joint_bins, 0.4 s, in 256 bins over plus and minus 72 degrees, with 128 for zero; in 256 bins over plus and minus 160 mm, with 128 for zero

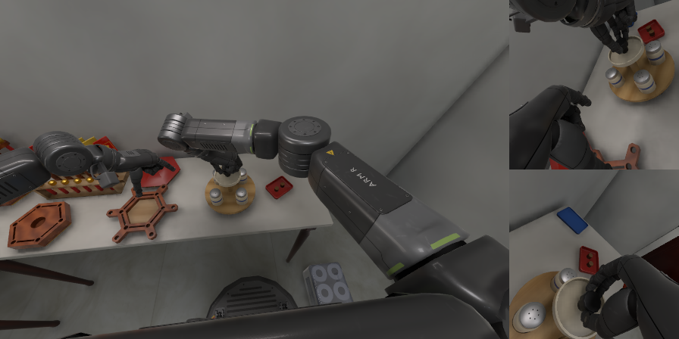R joints 83 -13 -95 57 67 -115 149, 474 50 170, 1 0 -100, 15 -99 0, 24, tips 14 27 124, 23 66 125, 6 66 125, -10 43 56, -22 42 51. L joints 81 73 -88 117 82 -47 2, 425 259 203, 0 0 -100, -74 67 0, 72, tips 15 12 123, 16 -106 124, 7 -44 74, -10 -40 66, -22 -39 60. Torso joints 348. Base. Head -6 50. Camera 72 -4 654, 63 -7 -77, -10 -99 0

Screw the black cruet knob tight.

130 125 125 120 136 128 133 25 128 128 128 128 128 128 128 128 128 128 128 128 128 128 128 128 128 128 128 128 128 128 191 128 128 128 128 128 128 128 128 128 128 128 128 128 128 128 127 128 128 128 128 128
